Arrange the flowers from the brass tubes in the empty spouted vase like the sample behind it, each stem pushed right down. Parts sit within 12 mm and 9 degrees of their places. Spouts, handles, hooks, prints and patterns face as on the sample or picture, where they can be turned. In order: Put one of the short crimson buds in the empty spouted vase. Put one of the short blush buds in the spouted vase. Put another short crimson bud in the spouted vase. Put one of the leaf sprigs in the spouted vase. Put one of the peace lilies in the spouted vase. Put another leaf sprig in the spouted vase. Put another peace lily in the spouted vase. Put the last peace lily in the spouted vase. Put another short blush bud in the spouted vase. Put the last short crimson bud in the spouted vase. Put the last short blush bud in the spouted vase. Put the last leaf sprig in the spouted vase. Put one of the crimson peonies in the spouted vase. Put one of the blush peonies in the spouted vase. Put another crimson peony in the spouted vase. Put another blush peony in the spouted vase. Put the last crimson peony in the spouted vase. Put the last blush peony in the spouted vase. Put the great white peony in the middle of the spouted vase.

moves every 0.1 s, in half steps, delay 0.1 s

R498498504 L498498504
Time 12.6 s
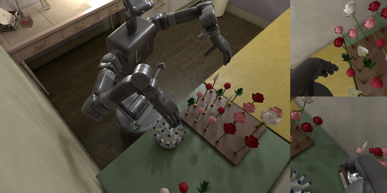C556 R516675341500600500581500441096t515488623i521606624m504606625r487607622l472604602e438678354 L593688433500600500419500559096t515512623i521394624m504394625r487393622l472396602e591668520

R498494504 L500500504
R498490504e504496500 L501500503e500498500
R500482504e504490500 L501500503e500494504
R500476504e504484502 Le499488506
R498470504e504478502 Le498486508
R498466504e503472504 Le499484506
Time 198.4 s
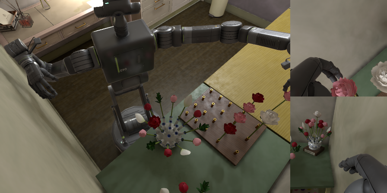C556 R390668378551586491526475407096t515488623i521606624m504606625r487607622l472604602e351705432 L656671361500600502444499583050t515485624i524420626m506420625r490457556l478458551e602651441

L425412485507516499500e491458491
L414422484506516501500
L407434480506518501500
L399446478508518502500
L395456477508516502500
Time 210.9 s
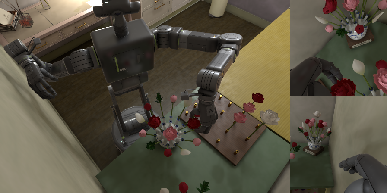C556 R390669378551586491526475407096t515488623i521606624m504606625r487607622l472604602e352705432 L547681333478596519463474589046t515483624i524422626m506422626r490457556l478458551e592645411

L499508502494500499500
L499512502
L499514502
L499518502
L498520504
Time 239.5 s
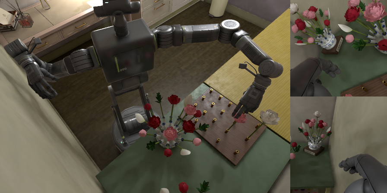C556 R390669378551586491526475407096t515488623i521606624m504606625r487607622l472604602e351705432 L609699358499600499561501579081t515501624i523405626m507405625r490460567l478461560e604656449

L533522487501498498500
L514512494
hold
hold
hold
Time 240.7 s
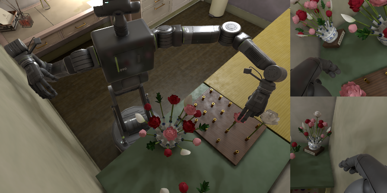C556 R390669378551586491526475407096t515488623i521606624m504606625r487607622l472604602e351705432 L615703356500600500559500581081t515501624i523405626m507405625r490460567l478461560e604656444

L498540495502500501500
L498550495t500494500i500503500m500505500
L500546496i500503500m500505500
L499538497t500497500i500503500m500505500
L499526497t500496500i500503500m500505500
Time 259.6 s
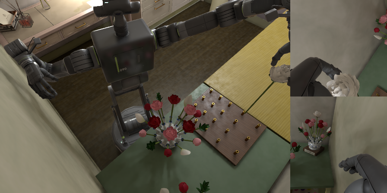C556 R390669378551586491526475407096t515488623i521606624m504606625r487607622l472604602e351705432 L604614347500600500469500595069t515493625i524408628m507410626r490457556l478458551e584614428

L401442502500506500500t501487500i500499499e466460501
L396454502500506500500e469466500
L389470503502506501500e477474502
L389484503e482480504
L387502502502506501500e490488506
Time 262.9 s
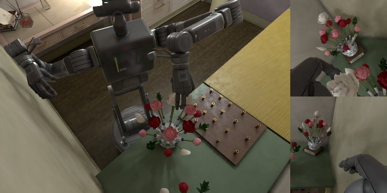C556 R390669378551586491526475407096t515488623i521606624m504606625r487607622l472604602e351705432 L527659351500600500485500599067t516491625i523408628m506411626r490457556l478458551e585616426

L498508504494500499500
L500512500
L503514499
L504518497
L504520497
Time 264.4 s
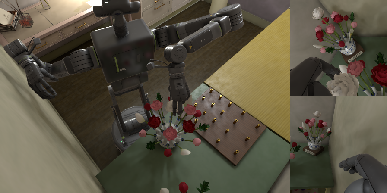C556 R390669378551586491526475407096t515488623i521606624m504606625r487607622l472604602e351705432 L526674352501600496485504599066t516491625i523408628m506411625r490457556l478458551e587620424

hold
L503506499
Li500499499m500507500
L503504499t500495500m500504500
L503500499500498500500t500499500i500499500m500501500
L503488499499498502500t500501500m500499500
L502470501t500501500i500498500m500498500
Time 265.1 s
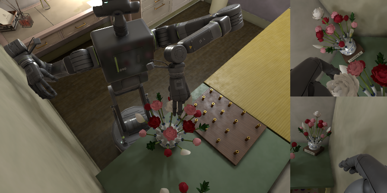C556 R390669378551586491526475407096t515488623i521606624m504606625r487607622l472604602e351705432 L526674352501600496484504599067t515492625i523408628m506411626r490457556l478458551e587620424

L504452502t500502500m500498500
L507442504t500507500i500496499m500493500r500501502l500501501
L521448513t500516499i500491498m500487500r500502504l501502503
L543466526i501489497r500501503l501502506
L569482541t500509499i501491498r500501506e536528572
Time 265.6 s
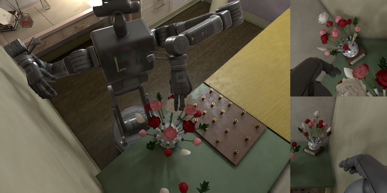C556 R390669378551586491526475407096t515488623i521606624m504606625r487607622l472604602e351705432 L527663354501600496484504599082t515500625i523405627m507402626r490458558l478459552e587618427

L589494554502500501500i500494498e545544589
L601500562504500502500r500500504l500500502e546562597
L603502563i500498499r500500502l500500502e540570598
L601504562504500500500i500499500r500500502
L596504559
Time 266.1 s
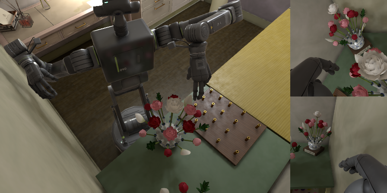C556 R390669378551586491526475407096t515488623i521606624m504606625r487607622l472604602e352705432 L551661369500600497484503599096t515509624i524395624m507396626r490459564l478460559e599634454

L584504551504500500500i500501501
L565500539504500500500i500503501
L544498524
hold
L505500498
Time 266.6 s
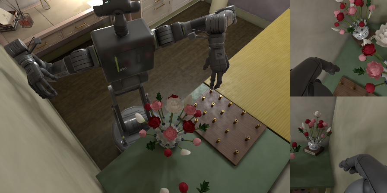C556 R390668378551586491526475407096t515488623i521606624m504606625r487607622l472604602e351705432 L568662380499600499484501599096t515509624i523399626m507396626r490459565l478460559e601646466

hold
hold
hold
hold
L499500497
L498498499
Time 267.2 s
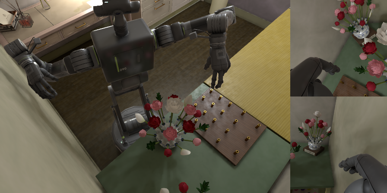C556 R390669378551586491526475407096t515488623i521606624m504606625r487607622l472604602e351705432 L568662380500600500484500599096t515509624i523399626m507396626r490459565l478460559e601646466

hold
hold
hold
hold
hold
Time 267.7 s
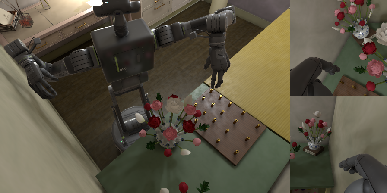C556 R390669378551586491526475407096t515488623i521606624m504606625r487607622l472604602e352705432 L568661380500600500484500599096t515509624i523399626m507396626r490459565l478460559e601646466

hold
hold
hold
hold
hold
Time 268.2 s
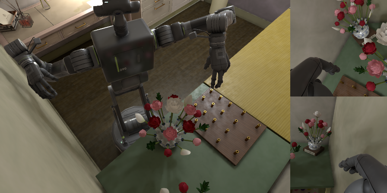C556 R390669378551586491526475407096t515488623i521606624m504606625r487607622l472604602e352705432 L568661380500600499484500599096t515509624i523399626m507396626r490459565l478460559e601646466

done
